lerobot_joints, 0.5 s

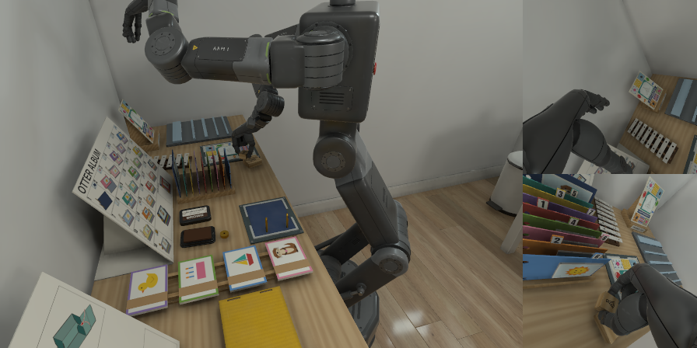R joints 75 16 -121 125 28 -96 131, 300 -41 872, 0 -1 -100, 99 -16 0, 11, tips 15 29 124, 15 66 125, 6 45 63, -10 43 56, -22 42 51. L joints 89 4 -48 76 43 -105 47, 562 -5 1267, 1 -5 -100, -100 6 -2, 96, tips 15 12 123, 21 -106 124, 4 -106 125, -13 -107 122, -28 -104 102. Torso joints 384. Base. Camera -83 878 1419, 28 -79 -54, -95 -30 -5
{"right_j1.pos": 75.1, "right_j2.pos": 15.6, "right_j3.pos": -121.0, "right_j4.pos": 125.2, "right_j5.pos": 28.3, "right_j6.pos": -96.2, "right_j7.pos": 131.2, "right_grip.pos": 12, "right_thumb_x.pos": 14.9, "right_thumb_y.pos": 29.1, "right_thumb_z.pos": 124.2, "right_index_x.pos": 15.3, "right_index_y.pos": 65.6, "right_index_z.pos": 125.2, "right_middle_x.pos": 6.5, "right_middle_y.pos": 44.9, "right_middle_z.pos": 62.7, "right_ring_x.pos": -10.1, "right_ring_y.pos": 43.3, "right_ring_z.pos": 55.8, "right_little_x.pos": -21.8, "right_little_y.pos": 41.9, "right_little_z.pos": 51.2, "left_j1.pos": 88.5, "left_j2.pos": 4.2, "left_j3.pos": -47.8, "left_j4.pos": 75.6, "left_j5.pos": 42.5, "left_j6.pos": -104.9, "left_j7.pos": 47.4, "left_grip.pos": 100, "left_thumb_x.pos": 15.1, "left_thumb_y.pos": 12.0, "left_thumb_z.pos": 123.1, "left_index_x.pos": 21.1, "left_index_y.pos": -105.7, "left_index_z.pos": 124.2, "left_middle_x.pos": 4.0, "left_middle_y.pos": -106.3, "left_middle_z.pos": 125.3, "left_ring_x.pos": -12.5, "left_ring_y.pos": -106.9, "left_ring_z.pos": 121.6, "left_little_x.pos": -28.1, "left_little_y.pos": -104.4, "left_little_z.pos": 102.2, "t1.pos": 384.2, "forward.pos": 0.0, "left.pos": 0.0, "turn_left.pos": 0.0}

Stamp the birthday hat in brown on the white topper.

{"right_j1.pos": 80.3, "right_j2.pos": 18.2, "right_j3.pos": -128.2, "right_j4.pos": 129.2, "right_j5.pos": 19.1, "right_j6.pos": -81.7, "right_j7.pos": 118.4, "right_grip.pos": 0, "right_thumb_x.pos": 18.2, "right_thumb_y.pos": 56.9, "right_thumb_z.pos": 113.4, "right_index_x.pos": 20.1, "right_index_y.pos": 37.6, "right_index_z.pos": 114.2, "right_middle_x.pos": 6.5, "right_middle_y.pos": 44.2, "right_middle_z.pos": 63.3, "right_ring_x.pos": -10.4, "right_ring_y.pos": 42.8, "right_ring_z.pos": 55.8, "right_little_x.pos": -21.2, "right_little_y.pos": 41.2, "right_little_z.pos": 51.3, "left_j1.pos": 88.4, "left_j2.pos": 4.3, "left_j3.pos": -47.8, "left_j4.pos": 75.7, "left_j5.pos": 42.5, "left_j6.pos": -104.9, "left_j7.pos": 47.4, "left_grip.pos": 100, "left_thumb_x.pos": 15.1, "left_thumb_y.pos": 12.0, "left_thumb_z.pos": 123.1, "left_index_x.pos": 21.1, "left_index_y.pos": -105.7, "left_index_z.pos": 124.2, "left_middle_x.pos": 4.0, "left_middle_y.pos": -106.3, "left_middle_z.pos": 125.3, "left_ring_x.pos": -12.5, "left_ring_y.pos": -106.9, "left_ring_z.pos": 121.6, "left_little_x.pos": -28.1, "left_little_y.pos": -104.4, "left_little_z.pos": 102.2, "t1.pos": 384.6, "forward.pos": 0.0, "left.pos": -0.1, "turn_left.pos": 0.0}
